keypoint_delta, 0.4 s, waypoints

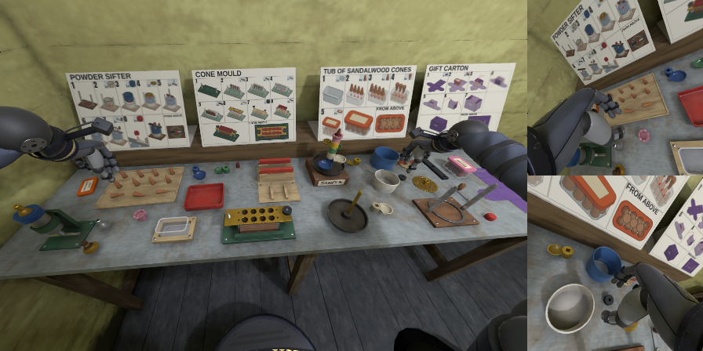R 555 447 516, -1 100 0, 28 1 96, 55, tips 15 12 125, 23 82 126, 7 82 125, -10 40 66, -22 39 60. L -422 340 350, 0 100 1, 42 1 -91, 22, tips 15 -29 124, 24 -65 126, 6 -66 125, -10 -40 66, -21 -39 59. Base. Camera 550, 0 70 71, 100 0 0

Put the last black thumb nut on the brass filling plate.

R538553516489501501514500502t500500500i500500500l500500500 L500500500502500496498500504t500500500i500500500m500500500r500500500l500500500 B500500500
